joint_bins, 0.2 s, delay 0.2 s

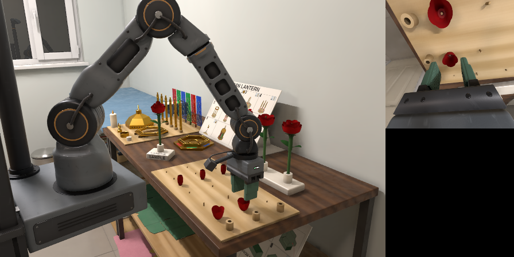R joints 33 36 113 0 31 -25, 412 -228 68, 1 0 -100, 15 99 0, 45. Torso joints 586. Base. Camera -167 -760 476, 58 76 -28, 79 -61 -2

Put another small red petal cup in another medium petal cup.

128 128 127 128 128 128 121 128 128 128 128
